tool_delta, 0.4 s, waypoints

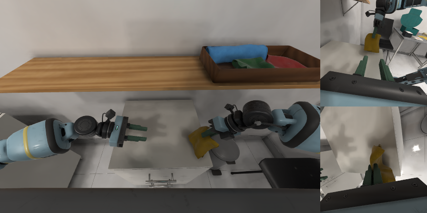R 205 453 225, -46 88 10, 88 47 0, 3. L -68 412 209, 95 31 2, 1 4 -100, 34. Base. Head 0 49. Camera 1323, 0 75 66, 100 0 0

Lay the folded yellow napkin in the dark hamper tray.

R505464477456508494501 L500500500 B500500500 E500499
